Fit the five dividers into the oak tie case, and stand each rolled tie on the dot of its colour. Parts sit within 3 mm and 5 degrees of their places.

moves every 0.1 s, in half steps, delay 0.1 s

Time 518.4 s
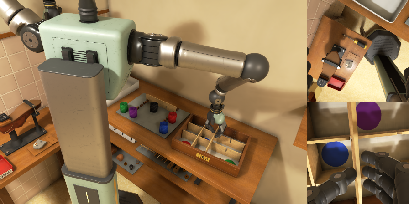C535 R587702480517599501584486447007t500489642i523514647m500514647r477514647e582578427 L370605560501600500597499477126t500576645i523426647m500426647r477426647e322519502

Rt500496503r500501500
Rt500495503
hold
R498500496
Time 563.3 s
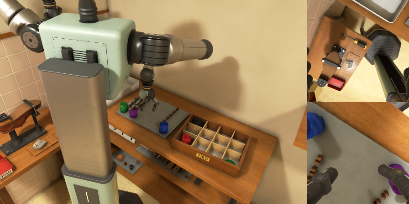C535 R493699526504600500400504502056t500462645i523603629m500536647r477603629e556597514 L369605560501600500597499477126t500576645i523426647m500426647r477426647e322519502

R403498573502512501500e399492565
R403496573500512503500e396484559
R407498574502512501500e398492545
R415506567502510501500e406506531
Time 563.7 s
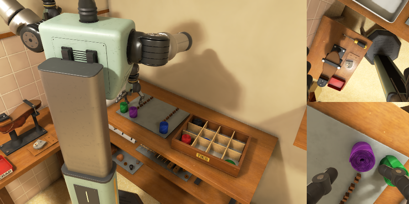C535 R472699543503600499401503511056t500462645i523603629m500536647r477603629e533595529 L369605560501600500597499477126t500576645i523426647m500426647r477426647e322519501

R431516551502508501500
R461522531
R483524513502502501500
R499516502
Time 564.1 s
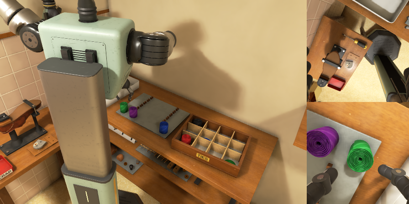C535 R457702555503600500401503517056t500462645i523603629m500536647r477603629e517597534 L369605560501600499597499477126t500576645i523426647m500426647r477426647e322519502

hold
hold
hold
R501510498t500498500m500502500
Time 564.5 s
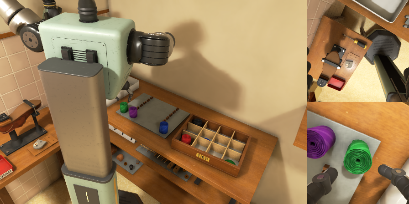C535 R457704556503600500402503517056t500462645i523603629m500536647r477603629e516598534 L369605560501600500597499476126t500576645i523426647m500426647r477426647e322519502

R501522498t500495500m500505500
R502528497
R502528497
R502526497
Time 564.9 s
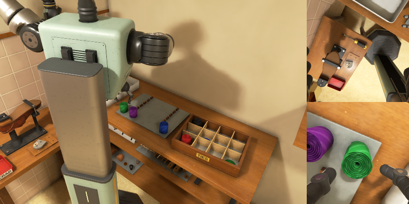C535 R457708556503600500402503517063t500459645i523603629m500540647r477603629e515601533 L369605560501600500597499477126t500576645i523426647m500426647r477426647e322519502

R502522497
R501512498
hold
hold
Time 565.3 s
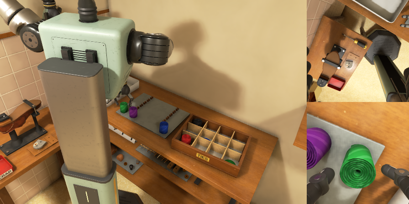C535 R457713556503600500402503517065t500458645i523603629m500541647r477603629e514604532 L369605560501600500597499476126t500576645i523426647m500426647r477426647e322519502

hold
Rt500510500i500501499m500489500r500501499
hold
hold
hold
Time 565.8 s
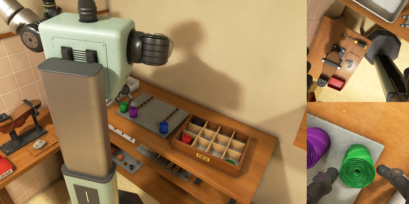C535 R457713556503600500402503517051t500464645i523603628m500533647r477603628e514604532 L369605560501600500597499477126t500576645i523426647m500426647r477426647e322519502

Rt500504499m500496499
Rt500506499m500494499
Rt500507498m500492498
Rt500508498m500490498
Rt500508498m500488498
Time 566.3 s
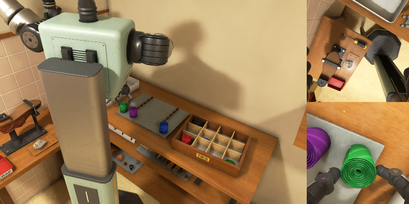C535 R457713556503600500402503517048t500466645i523604628m500532647r477604628e514604532 L369605560501600500597499477126t500576645i523426647m500426647r477426647e322519502

Rm500485497
hold
hold
R502486497
R502470497
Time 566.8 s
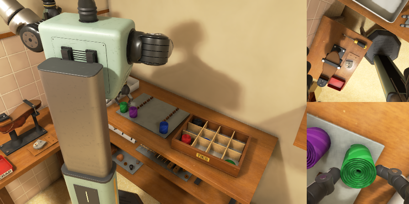C535 R457713556503600500402503517047t500467645i523604628m500531647r477604628e514604532 L369605560501600500597499477126t500576645i523426647m500426647r477426647e322519502

R501446498
R502426497e515456511
R510410493499502502500e525446510
R525410486497506500500e534434507
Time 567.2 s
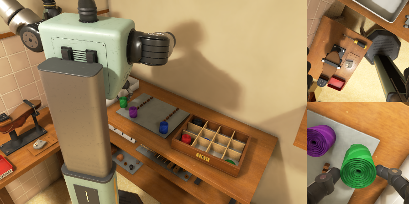C535 R457700556502600500402502517047t500467645i523604628m500531647r477604628e516598534 L369605560501600499597499477126t500576645i523426647m500426647r477426647e322519502

R560440472498512499500e558442495
R594474454498520499500e585466477
R613494446500524500500e605490460
R614498444500524500500e608494449
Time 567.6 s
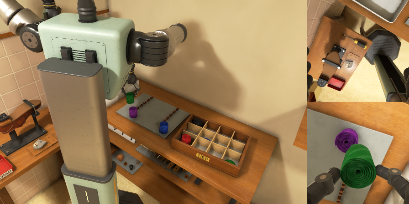C535 R471689549503600499404503528047t500467645i523604628m500531647r477604628e530586532 L369605560501600499597499477126t500576645i523426647m500426647r477426647e322519501

R612500440500524500500e601496442
R608500439500526500500e598498432
R606500438498526499500e596494424
R607498437498524499500e591492415
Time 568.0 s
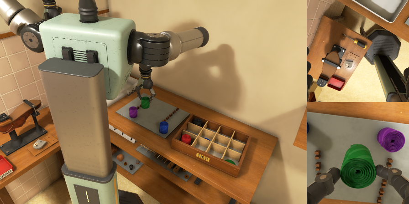C535 R495689536502600499411502546047t500467645i523604628m500531647r477604628e553585519 L369605560501600499597499476126t500576645i523426647m500426647r477426647e322519501

R606498435500524500500e586490404
R604500434500524500500
R602500433500524500500
R603500429498524499500
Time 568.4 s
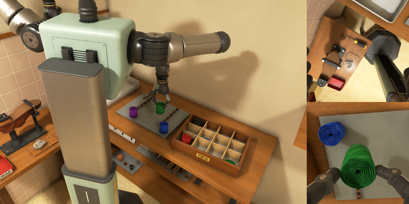C535 R517689522502600499421502561047t500467645i523604628m500531647r477604628e572583498 L369605560501600500597499477126t500576645i523426647m500426647r477426647e322519501

R601500428498526499500
R600500426500526500500
R600498426500524500500
R598498425500524497500
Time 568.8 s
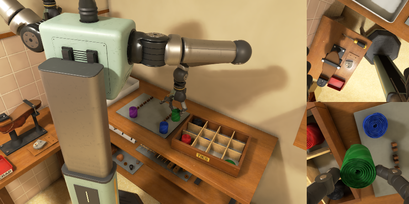C535 R539689506501600498434502575047t500467645i523604628m500531647r477604628e584582468 L369605560501600499597499477126t500576645i523426647m500426647r477426647e322519502

R598500425500526497500
R596500424500524500500
R596498421500524500500
R594498420500526497500
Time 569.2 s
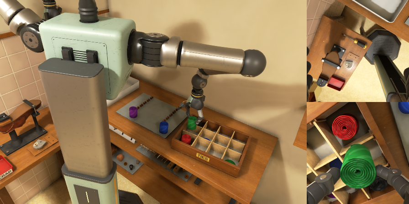C535 R560690490501600498449502586047t500467645i523604628m500531647r477604628e585579438 L369605560501600500597499477126t500576645i523426647m500426647r477426647e322519502

R592498421500524497500e468494401
R591498418500524500500
R586498414500524500500
R584498410498524499500
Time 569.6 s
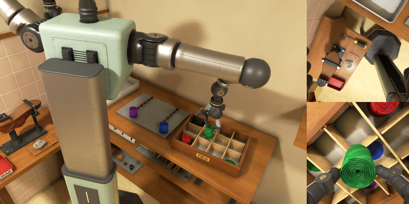C535 R580689473500600498465502594046t500467645i523604628m500531647r477604628e578577415 L370605560501600500597499477126t500576645i523426647m500426647r477426647e322519502

R583498409500524497500e467490439
R577500413501524498500e471496452
R566510422500522500500e482500470
R553518437500516500500e492502487
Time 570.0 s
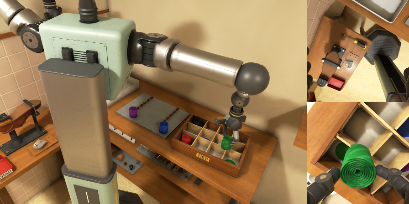C535 R597690453500600497483503598046t500467645i523604628m500531647r477604628e571575402 L370604560501600500597499476126t500576645i523426647m500426647r477426647e322519502

R532524462500510497500
R512524484
R502514497
R498502499500500500500
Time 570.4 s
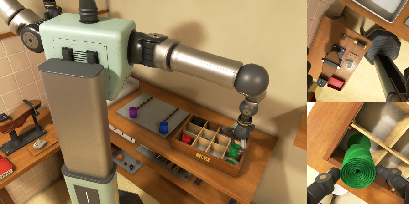C535 R603695446501600497489503599046t500467645i523604628m500531647r477604628e570576401 L370604560501600500597499477126t500576645i523426647m500426647r477426647e322519502

hold
hold
hold
hold
R497498500
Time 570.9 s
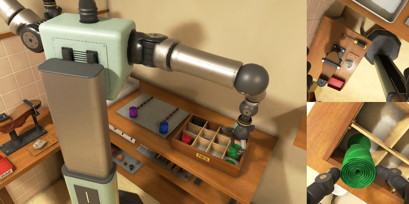C535 R603695446500600497489503599046t500467645i523604628m500531647r477604628e571576402 L370605560501600500597499477126t500576645i523426647m500426647r477426647e322519502

R494498501
R496498499
hold
hold
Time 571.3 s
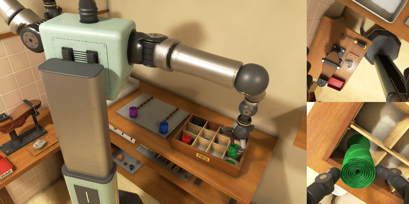C535 R603695447500600497489503599046t500467645i523604628m500531647r477604628e571576402 L370605560501600500597499477126t500576645i523426647m500426647r477426647e322519502

R497508498
R498518496503500500500
R500530497
R498538499503500500500
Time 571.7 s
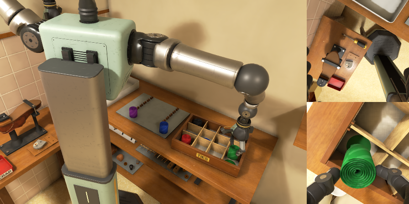C535 R603698446500600498489502599046t500467645i523604628m500531647r477604628e571576402 L370605560501600500597499477126t500576645i523426647m500426647r477426647e322519502

R498542499e510518517
R498542499
R498540499
R497534498e518500533
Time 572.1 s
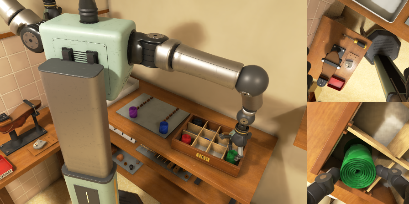C535 R603708447500600499489501599046t500467645i523604628m500531647r477604628e574579406 L370605560501600500597499477126t500576645i523426647m500426647r477426647e322519502

R498524499e515496528
R498512499e510494520
R497504498
hold
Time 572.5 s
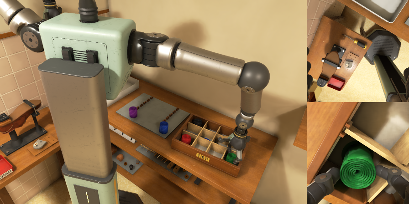C535 R603713447501600499489501599046t500466645i523604628m500531647r477604628e577579412 L370605560501600500597499477126t500576645i523426647m500426647r477426647e322518502

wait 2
Rt500501500m500499500
Rt500501500
Rt500499500m500500501
Rm500499500
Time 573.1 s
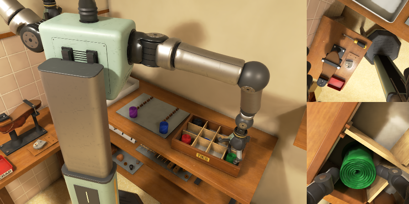C535 R603713447501600499489501599049t500466645i523604628m500532647r477604628e577579412 L370605560501600500597499477126t500576645i523426647m500426647r477426647e322519502

Rt500499500m500500499
Rt500499500m500501499
Rt500497500m500503500
Rt500496500m500503500
Rt500498500
Rm500502500r500499501
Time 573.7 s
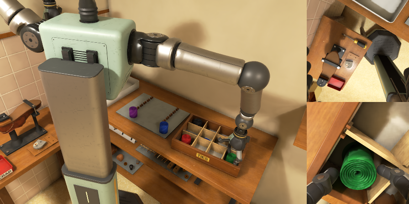C535 R603713447501600499489501599055t500462645i523604628m500535647r477604628e577579413 L370605560501600500597499477126t500576645i523426647m500426647r477426647e322519502

R498496499i500499501m500501500
R498486499
R496472499e497482490
R493446503
R484430508
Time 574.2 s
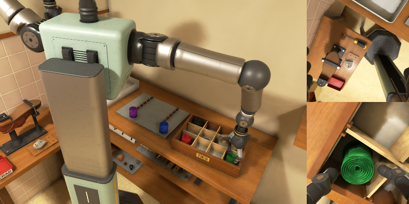C535 R602709447500600499489501599056t500462645i523603629m500536647r477603629e576577411 L370604560501600500597499477126t500576645i523426647m500426647r477426647e322518502

R453442531502496501500
R423468553500492500500
R405488567500490500500e509508514
R400496574500490500500e516514529
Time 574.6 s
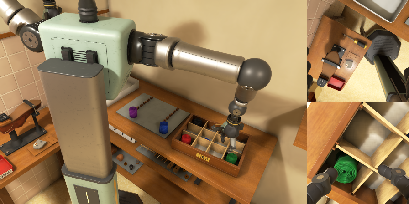C535 R591699455501600499485501599056t500462645i523603629m500536647r477603629e573573406 L369604559501600500597499477126t500576645i523426647m500426647r477426647e322518502

R399498572500490500500e524514542
R398498570499490502500e530514561
R399498568499490502500e533516578
R398500570500490500500e534518593
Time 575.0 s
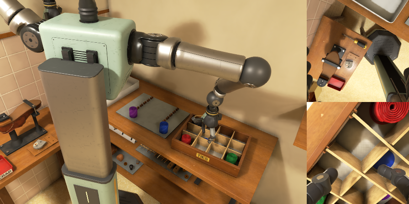C535 R570698471501600499478501597056t500462645i523603629m500536647r477603629e578576415 L370605560501600500597499477126t500576645i523426647m500426647r477426647e322518502

R399500568500490500500
R398498570499490502500
R398498570499490502500
R399498568500490500500
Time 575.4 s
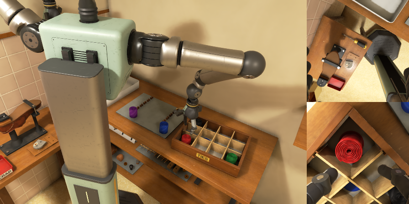C535 R549698487501600498470502595056t500462645i523603629m500536647r477603629e585581438 L370605560501600500597499477126t500576645i523426647m500426647r477426647e322519502

R400498571500490500500e491526653
R402500568500490500500e476520657
R412508560500490500500e464520642
R426516548499492502500
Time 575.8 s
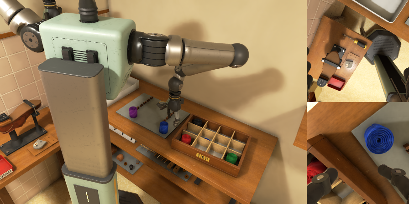C535 R528699502502600498463502593056t500462645i523603629m500536647r477603629e583586470 L369605560501600500597499477126t500576645i523426647m500426647r477426647e322519502

R456522527
R480522510
R497514500
hold
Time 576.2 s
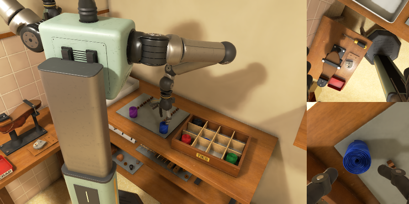C535 R520703508501600498461503592056t500462645i523603629m500536647r477603629e577591486 L369605560501600500597499476126t500576645i523426647m500426647r477426647e322519502

R502500497
hold
hold
hold
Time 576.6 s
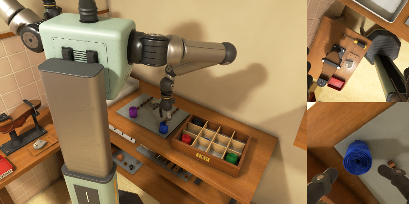C535 R520704507501600498461502592056t500462645i523603629m500536647r477603629e577591486 L369605560501600500597499477126t500576645i523426647m500426647r477426647e322519502

hold
R501498498
hold
R501500498
R501500498
